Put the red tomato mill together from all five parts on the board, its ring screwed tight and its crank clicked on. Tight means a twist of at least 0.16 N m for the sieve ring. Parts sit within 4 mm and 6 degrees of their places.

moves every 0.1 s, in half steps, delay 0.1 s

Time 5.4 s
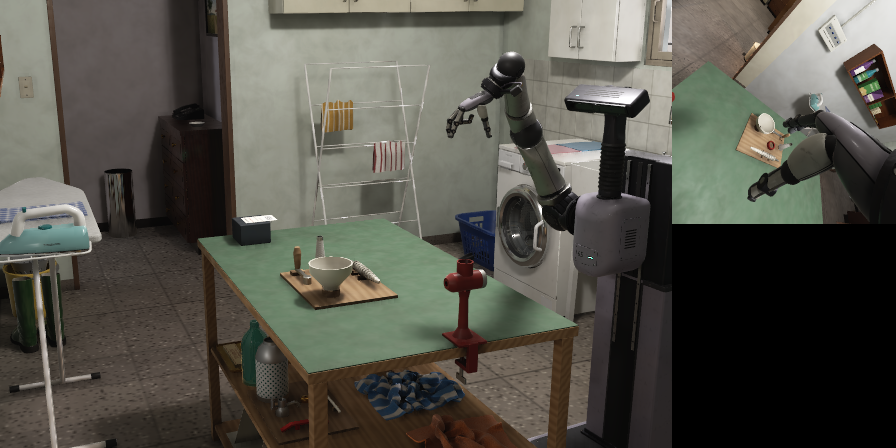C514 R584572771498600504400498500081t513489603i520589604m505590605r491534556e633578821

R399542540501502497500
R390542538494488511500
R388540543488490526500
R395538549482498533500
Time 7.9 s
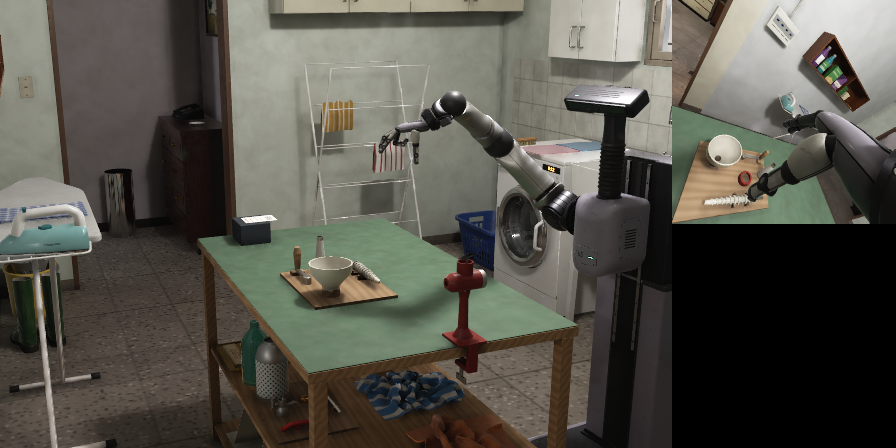C514 R540589792468594491406470519081t513489603i520589604m505590605r491534556e619589844

R422512488504502542500e494502487
R413518483507496548500e491506484
R409526476512488550500e490508483
R414538467516476550500e489510481
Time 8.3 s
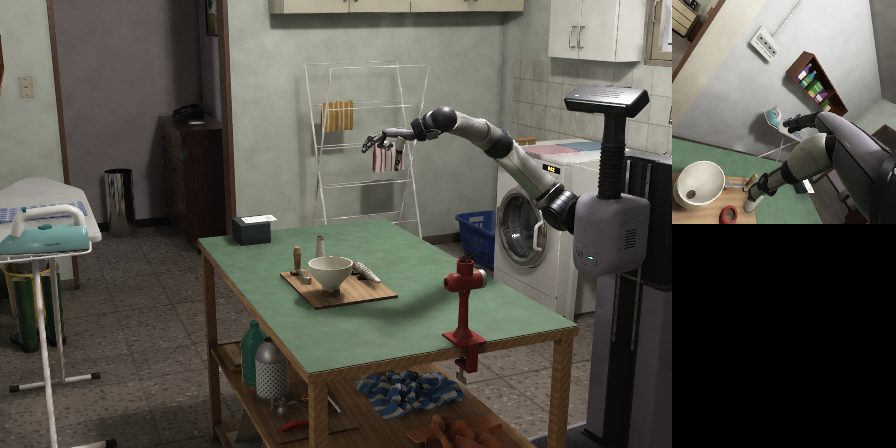C514 R526591790448585494416450519081t513489603i520589604m505590605r491534556e618589842

R423556458523464545500e487510482
R437578454528454536500e487512482
R453608456533444520500e488512479
R472640464538438502500e488512479
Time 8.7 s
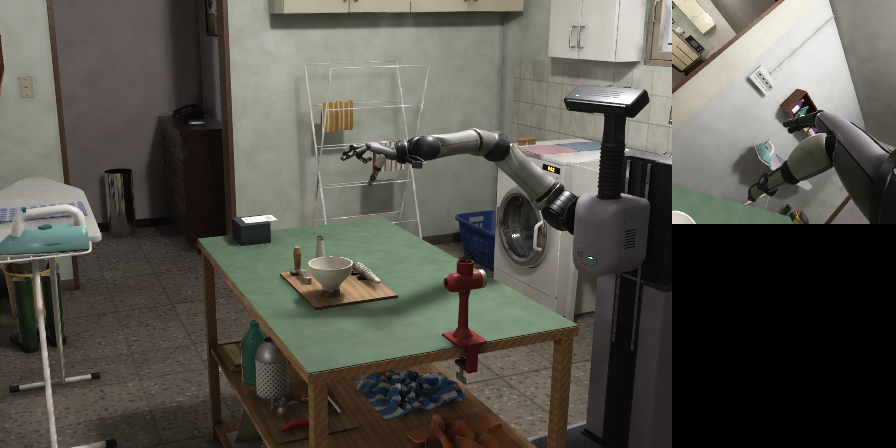C514 R511599784428569492431428498081t513489603i520589604m505590605r491534556e615591838

R492666484543440483500e489512481
R509678516536448464500e491510484
R519668551527464448500e491510486
R526648580517482437500e493508490
